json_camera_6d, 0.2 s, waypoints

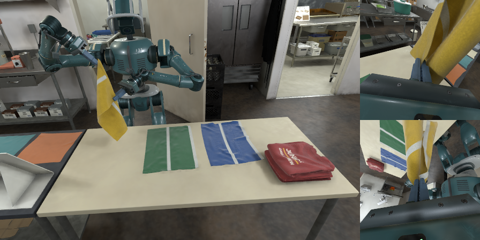R -397 -272 942, 59 51 62, -69 -8 72, 2. L -331 -111 1023, -62 67 -42, -74 -32 59, 2. Base. Camera 1524, -5 -85 -53
{"right": {"position": [-0.397, -0.272, 0.942], "rotation": [-0.422, 0.855, -0.303, -0.688, -0.084, 0.721], "gripper": 0.002}, "left": {"position": [-0.331, -0.111, 1.023], "rotation": [-0.256, -0.671, -0.695, -0.742, -0.325, 0.587], "gripper": 0.002}, "base": [0.000, 0.000, 0.000]}

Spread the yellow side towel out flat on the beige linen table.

{"right": {"position": [-0.398, -0.272, 0.942], "rotation": [-0.422, 0.854, -0.304, -0.688, -0.083, 0.721], "gripper": 0.000}, "left": {"position": [-0.331, -0.111, 1.023], "rotation": [-0.256, -0.672, -0.695, -0.742, -0.324, 0.586], "gripper": 0.000}, "base": [-0.054, -0.006, 0.000]}
